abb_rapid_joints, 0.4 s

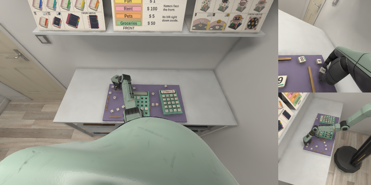R joints -31 29 56 27 -50 -43, 616 422 879, 4 8 -100, 46 88 9, 13, tips 20 34 149, 21 79 150, 8 52 89, -13 48 80. Torso joints 788. Base. Camera 95 20 1754, 50 16 -85, 31 -95 0
MoveAbsJ [-30.6,28.9,55.8,27.2,-50.5,-43.0], vmax, fine, tool0;
g_MoveTo 12.7;
Set_thumb [20.2,33.9,148.5];
Set_index [20.6,79.5,149.8];
Set_middle [7.8,52.1,89.4];
Set_ring [-13.5,48.4,79.9];
Set_torso [788.3];
Set_base [0.0,0.0,0.0];

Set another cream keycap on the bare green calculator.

MoveAbsJ [-30.6,28.6,56.6,27.0,-50.9,-42.7], vmax, fine, tool0;
g_MoveTo 4.7;
Set_thumb [19.8,39.1,148.7];
Set_index [21.6,72.5,150.3];
Set_middle [7.7,52.3,90.3];
Set_ring [-13.5,48.4,80.5];
Set_base [0.2,0.0,0.0];
